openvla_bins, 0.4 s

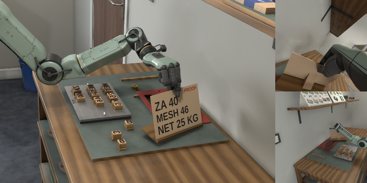R 132 4 1612, 27 96 -1, 47 -14 -87, 0, tips 19 49 148, 22 64 150, 8 54 76, -14 52 67. Base. Camera 819, 5 -91 -41

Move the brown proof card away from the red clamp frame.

138 132 120 120 145 125 1 128 128 128 128 128 128 128 128 128 128 128 128 128 128 128
